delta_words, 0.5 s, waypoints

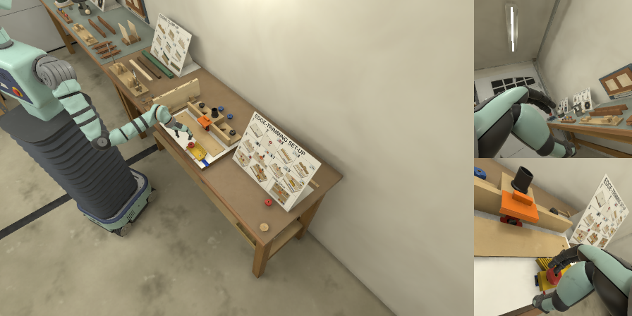R -291 1084 971, -6 100 3, 99 6 -12, 47, tips 13 10 105, 20 70 106, 5 70 105. L -1365 930 1527, 23 61 76, 27 71 -65, 60, tips 12 -3 104, 18 -76 105, 4 -76 105. Base. Camera 1182, 0 80 61, 100 0 0

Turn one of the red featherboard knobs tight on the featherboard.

R right 25 down 3 near 15 tipnear 1 ccw 34 tipright 3 open 1t500500500i500500500m500500500 L open 1t500500500i500500500m500499500 B500500500
